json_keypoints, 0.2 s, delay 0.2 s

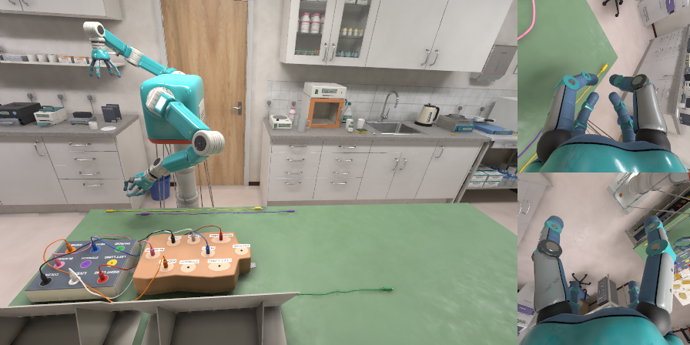R 398 -125 1448, -1 0 -100, 0 100 0, 126, tips 0 -73 123, 72 0 123, 0 72 123, -72 0 123. L 174 367 1005, 79 -2 -62, 61 21 77, 27, tips 0 20 123, 20 0 123, 0 -20 123, -20 0 123. Base. Camera -309 1350 1625, -10 -88 -47, -100 9 5
{"right": {"points": [398.9, -124.9, 1568.2, 398.4, -198.0, 1448.2, 398.0, -51.9, 1448.2], "thumb": [0.0, -72.6, 123.2], "index": [72.4, 0.0, 123.3], "middle": [0.0, 72.4, 123.3], "ring": [-72.4, 0.0, 123.3]}, "left": {"points": [79.3, 369.4, 1079.4, 187.7, 371.7, 1023.1, 159.4, 362.1, 987.3], "thumb": [0.0, 20.1, 123.1], "index": [20.0, 0.0, 123.4], "middle": [0.0, -19.9, 122.9], "ring": [-20.4, 0.0, 123.3]}, "base": [0.0, 0.0, 0.000]}

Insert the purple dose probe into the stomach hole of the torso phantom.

{"right": {"points": [398.6, -125.1, 1568.1, 398.0, -198.1, 1448.1, 397.6, -52.0, 1448.1], "thumb": [0.0, -72.5, 123.2], "middle": [0.0, 72.3, 123.3]}, "left": {"points": [50.0, 325.0, 1046.9, 153.1, 337.6, 982.5, 130.3, 306.2, 956.7], "thumb": [0.0, 20.4, 123.5], "index": [19.7, 0.0, 123.3], "middle": [0.0, -20.4, 122.8], "ring": [-20.8, 0.0, 123.6]}}
